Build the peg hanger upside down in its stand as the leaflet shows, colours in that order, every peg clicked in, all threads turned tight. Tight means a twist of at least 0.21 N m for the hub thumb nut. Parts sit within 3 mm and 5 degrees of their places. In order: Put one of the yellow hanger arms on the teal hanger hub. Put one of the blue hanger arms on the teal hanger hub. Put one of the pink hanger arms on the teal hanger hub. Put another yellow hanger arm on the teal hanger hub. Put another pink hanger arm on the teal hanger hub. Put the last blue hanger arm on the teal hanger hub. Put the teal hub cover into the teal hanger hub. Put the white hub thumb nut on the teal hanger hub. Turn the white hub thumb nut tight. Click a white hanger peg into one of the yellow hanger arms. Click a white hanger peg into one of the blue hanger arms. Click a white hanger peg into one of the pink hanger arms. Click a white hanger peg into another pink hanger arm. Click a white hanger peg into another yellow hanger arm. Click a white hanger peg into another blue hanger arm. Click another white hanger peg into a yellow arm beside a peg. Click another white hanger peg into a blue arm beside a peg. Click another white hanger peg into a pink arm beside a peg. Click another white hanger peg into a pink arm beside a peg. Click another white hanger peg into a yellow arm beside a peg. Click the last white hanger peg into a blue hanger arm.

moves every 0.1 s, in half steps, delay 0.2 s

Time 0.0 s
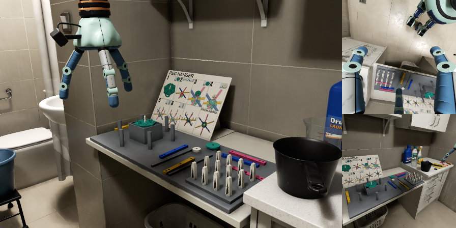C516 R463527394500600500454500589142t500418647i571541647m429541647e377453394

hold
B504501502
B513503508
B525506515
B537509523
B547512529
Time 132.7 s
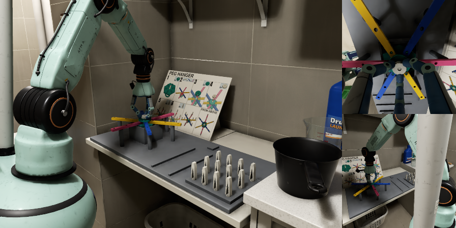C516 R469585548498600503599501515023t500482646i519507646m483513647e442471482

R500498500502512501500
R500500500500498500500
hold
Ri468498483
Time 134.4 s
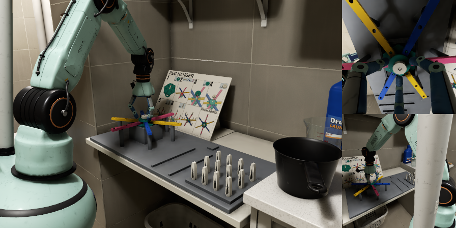C516 R469585548498600503599501512052t500466646i530517646m471517647e442471482

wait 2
R500496500
R500492500
R500484500
R503476497
R510468489500504500500
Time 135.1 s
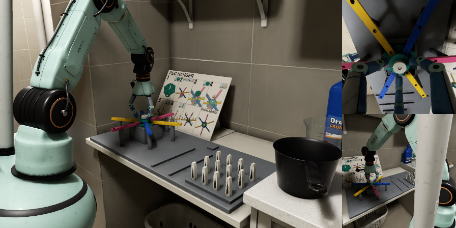C516 R469583548498600503599501512052t500466646i530517646m471517647e442470481

R522464474500510500500
R541470451500518500500
R562478431498524499500
R577488413498530499500
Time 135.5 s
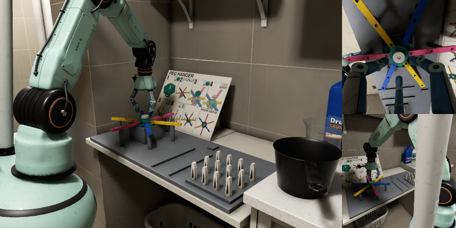C516 R474576542499600503600501504052t500466646i530517646m471517647e442467475

R587498402498534499500
R591500397498536499500
R591500397498536499500
R591500397496536499500
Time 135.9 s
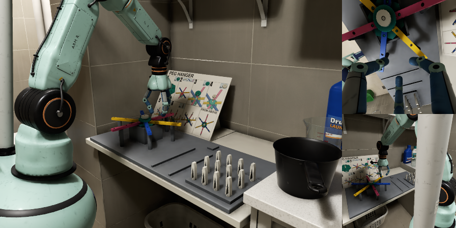C516 R492575521499600503598502480052t500466646i530517646m471517647e445464466

R591502397496536499500
R591502397496536499500
R591502397496538499500
R593502398498538499500
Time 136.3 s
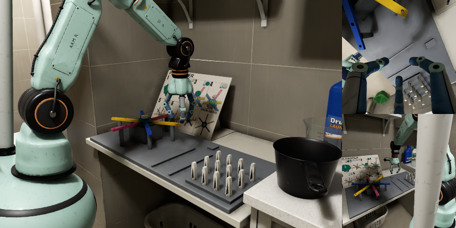C516 R512575499499600502589501454052t500466646i530517646m471517647e451464459

R590510401498536499500
R580530410496532499500
R568550425496526499500
R549560448498518499500
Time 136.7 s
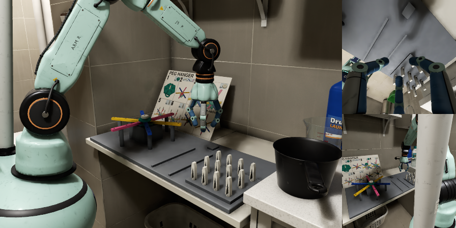C516 R530578477499600501574501432052t500466646i530517646m471517647e461468455

R528556470499510497500
R512542485499506497500
R501524496
R500510500
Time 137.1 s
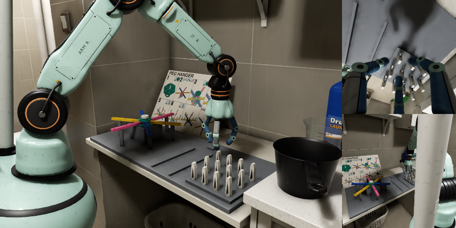C516 R537589469500600501566501425052t500466646i530517646m471517647e470473454

hold
hold
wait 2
R502518501t500506500i494497500m506496500
R503536499500498500500t500511500i490494500m510494500
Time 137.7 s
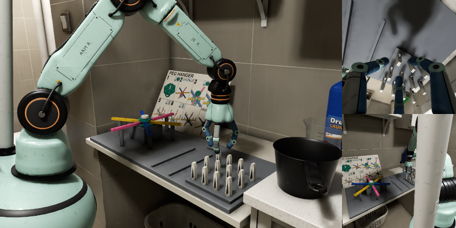C516 R537590469500600500566500425052t500466646i530517646m471517647e471474454

R501538498t500511500i490494500m510494500
R500528500t500511500i490494500m511494500
R500518500t500511500i490494500m511494500
R500508500t500506500i494497500m505497500
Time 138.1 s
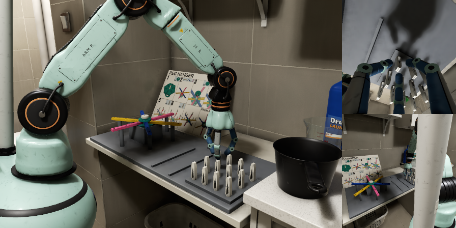C516 R538597469500600500567500426029t500478646i520511647m481511647e474477455

Rt500505498i493496497m507496497
Rt500504500i496498500m504498500
R500500500t500504498i494497497m506496497
Rt500509496i487493493m513492493
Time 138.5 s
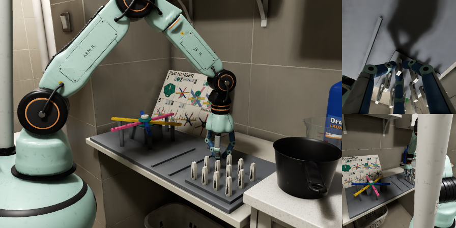C516 R538598469500600500567500426013t500485646i513507646m488507646e475478455

Rt500514492i480489487m520488486
R500490500i481490488m519490487
R497480501
R491470507i482491489
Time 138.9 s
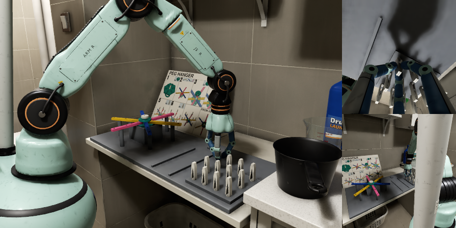C516 R538598469500600500567500426009t500487645i512506645m489505646e474477455

R480456518500498500500
R460428539500494500500
R441402557500490500500
R422398574500488500500
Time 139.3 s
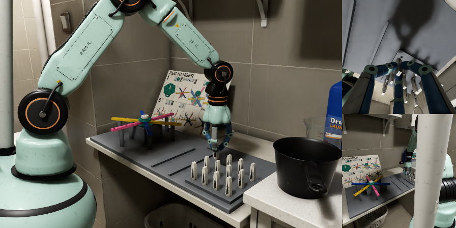C516 R533587473500600500569500427009t500487645i512506645m489505645e467471455

R411408585499486502500
R406438589499486502500
R405468591501486503500
R405488591501484503500
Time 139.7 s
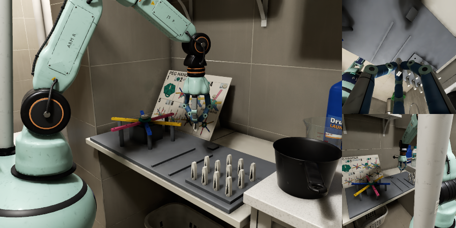C516 R515568491501600500575499434009t500487645i512506645m489505645e448462456

R404496593501484503500
R405500591499486502500
R406502589499486502500
R405502591501484503500m519492488
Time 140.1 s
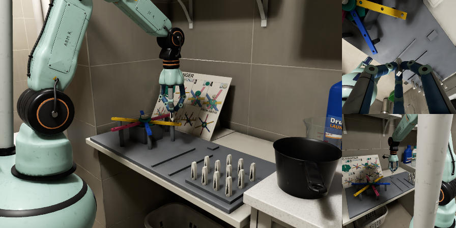C516 R495567510501600500582499443009t500487645i512506645m489505645e441460458

R405502591501484503500
R405502591501486503500
R407502592502486501500
R405502591502486501500
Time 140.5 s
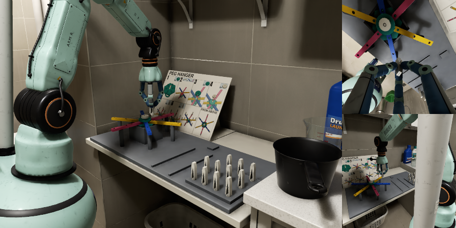C516 R474567530501600499588499453009t500488645i512506645m489506645e437461465

R406502589501484503500
R418504579501486503500
R430508568501490503500
R450522548502492501500
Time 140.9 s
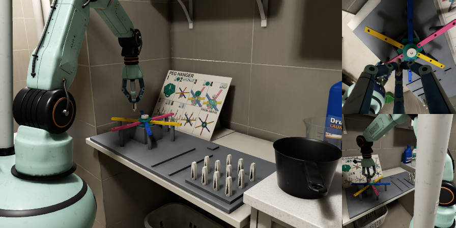C516 R455567548501600499593499463009t500488645i512506645m489506645e434464475

R471534528
R487530512
R496520505
R500510500
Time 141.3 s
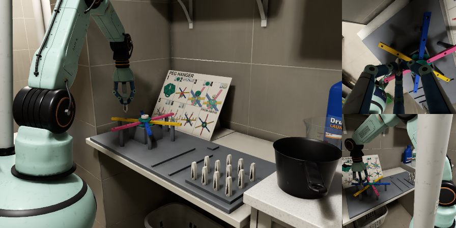C516 R447573556501600500594499466009t500488645i512506645m489506645e433468481

hold
hold
R500500500
hold
hold
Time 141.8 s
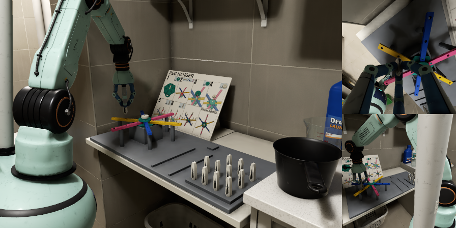C516 R447574556500600500594500466009t500488645i512506645m489506645e433468482

R500508500i481492488m519492488
R498516499500502500500
R498518499
R500514500
R501510498
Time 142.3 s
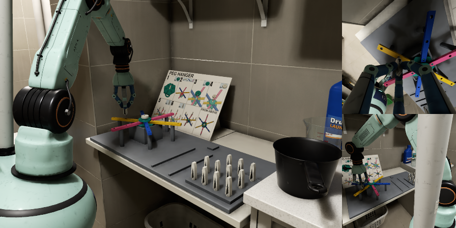C516 R447577556500600500594500465009t500488645i512506645m489506645e433469483

R501508498
R501510498
R500512500
R500514500
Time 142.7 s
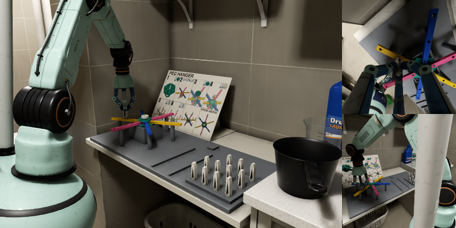C516 R447579555500600500594500465009t500488645i511506645m489506645e433469483

R500516500
R500518500
R500516500
R500512500
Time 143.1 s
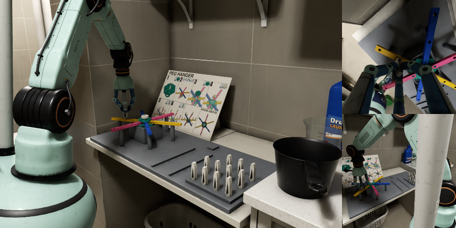C516 R447580555501600500594500465009t500488644i511507645m489506645e434470484

hold
R500506500
R500502500
hold
R500502500t500511495m520492488
hold
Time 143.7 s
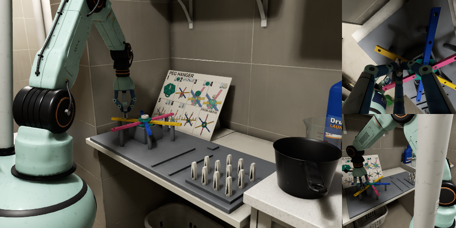C516 R447580555500600500594500465009t500488644i512506645m489506645e434470484

hold
Rt500506497i490496495m511496495
R501500498t500500499i499500500m501500500
Rt500498500i502501500m498501500
R502498501t500496500i503502500m497502500
R500492500t500489501i509506500m490506500
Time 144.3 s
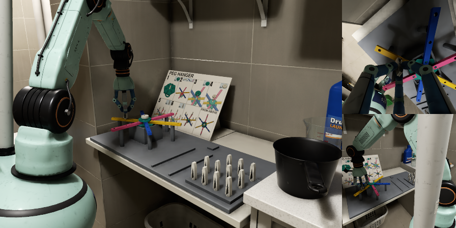C516 R447580555500600500594500465012t500487645i513507646m488507646e434470484

R500482500t500486501i512507500m487508500
R502470501500502500500t500489501i509505501m490506500
R508462503m495503501
R523462506500506500500i501501501
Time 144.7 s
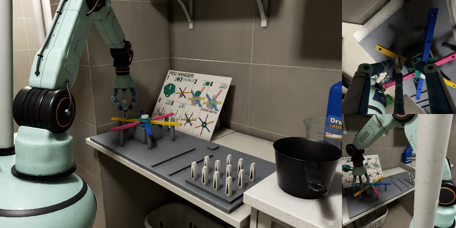C516 R448576555500600500593500465037t500474646i523513646m477513646e433469483

R540468513500512500500
R565480522500518500500
R584494527500524500500
R600502530500528500500
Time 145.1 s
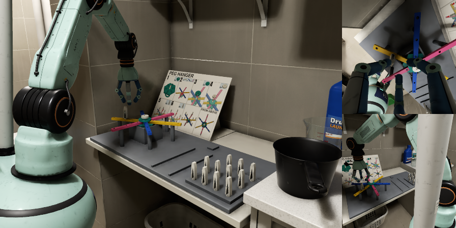C516 R456570558500600500590500457040t500472646i524514647m476514647e436469482

R607502533500530500500
R609502534500530500500
R605508532501530498500
R590530529501526498500
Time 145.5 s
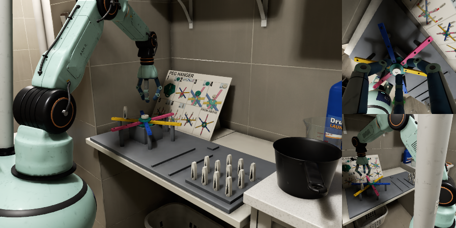C516 R479570565499600500579500438040t500472646i524514647m476514647e446478490

R571552522501520498500
R548560515501512498500
R529556508501508498500
R513540505
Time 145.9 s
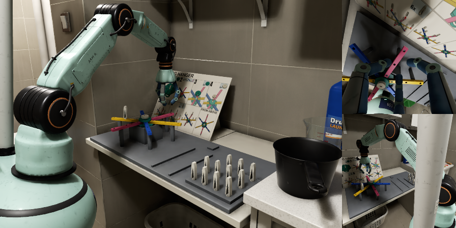C516 R495579570500600500568500427040t500472646i524514647m476514647e454491498

R504526501
R500512500
hold
hold
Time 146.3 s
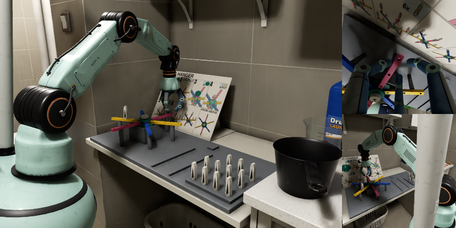C516 R497585570500600500567500426040t500472646i524514647m476514647e456494499

hold
hold
R499512497
R499522497
R501524498
